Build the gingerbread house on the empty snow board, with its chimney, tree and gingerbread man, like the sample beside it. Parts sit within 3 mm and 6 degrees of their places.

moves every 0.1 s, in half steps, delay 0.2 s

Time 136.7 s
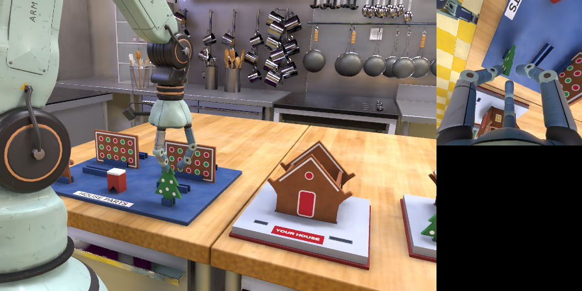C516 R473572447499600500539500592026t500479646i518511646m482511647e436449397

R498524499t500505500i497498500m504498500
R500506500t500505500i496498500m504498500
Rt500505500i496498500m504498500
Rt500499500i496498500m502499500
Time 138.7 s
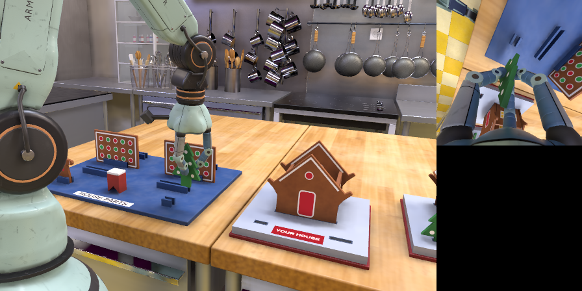C516 R486569440497599510539492592005t500486646i506505645m493506644e437448395

R588496454517496504500
R589504452517496504500
R586512453517498504500
R580526458517498504500
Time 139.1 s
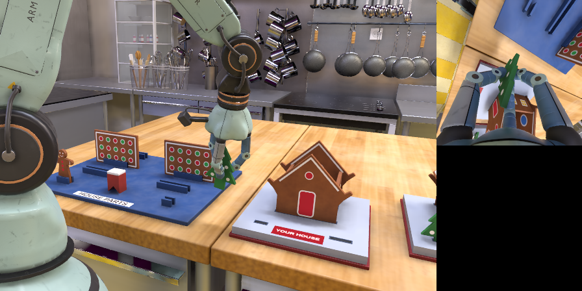C516 R506567430492597524538481590005t500486646i506505645m493506644e447450395

R568536465515498503500
R545536477509498501500
R525530485504500501500
R509518494
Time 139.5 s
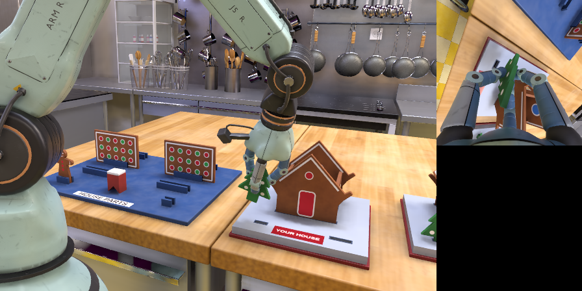C516 R524572420488592536537471588005t500486646i506505645m493506644e468458393

R504506498
hold
hold
hold
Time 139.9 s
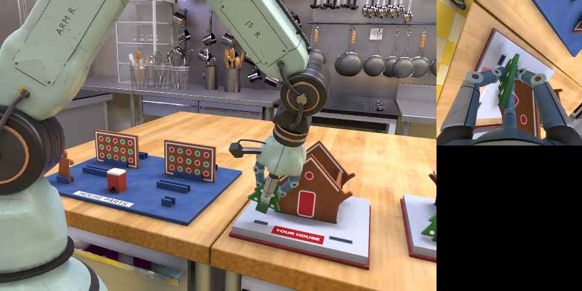C516 R526576419488592537537470588005t500486646i506505645m493506644e470459393

R496514492499500497500
R493526485498500496500
R495524489
R499514497498500499500
